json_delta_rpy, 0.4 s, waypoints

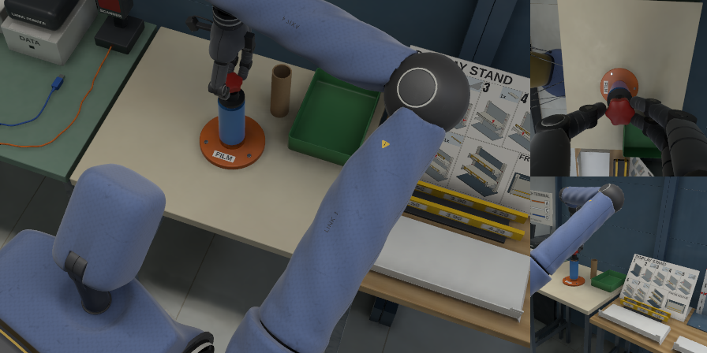R 606 202 220, 0 0 -100, 96 28 0, 38, tips 0 -32 176, 15 28 178, -15 30 178. Camera -167 -453 1445, 44 31 -84, 62 -79 2

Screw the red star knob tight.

{"arm": {"position": {"x": 0.0, "y": -0.2, "z": 0.1}, "rotation": {"roll": 0.1, "pitch": 0.0, "yaw": 0.2}, "grip": 0.34, "thumb": {"thumb_x": 0.0, "thumb_y": -6.0, "thumb_z": 0.0}, "index": {"index_x": 0.0, "index_y": 8.0, "index_z": 0.0}, "middle": {"middle_x": 0.0, "middle_y": 7.0, "middle_z": 0.0}}}
